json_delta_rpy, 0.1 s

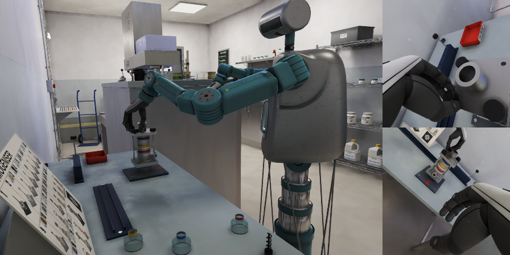R 420 -128 258, 0 0 -100, 70 71 0, 38, tips 14 20 124, 24 73 125, 7 73 125. L 640 260 207, -1 0 -100, -100 -7 1, 16, tips 17 -33 124, 24 -64 125, 5 -63 124. Base. Camera 90 1162 393, 32 -93 -18, -95 -32 -3

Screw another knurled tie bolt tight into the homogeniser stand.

{"left": {"rotation": {"roll": -0.2, "pitch": 0.1, "yaw": -11.0}, "grip": 0.01, "thumb": {"thumb_x": -1.0, "thumb_y": 13.0, "thumb_z": 6.0}, "index": {"index_x": 0.8, "index_y": -5.8, "index_z": 2.0}, "middle": {"middle_x": -0.1, "middle_y": -5.9, "middle_z": 3.0}}}
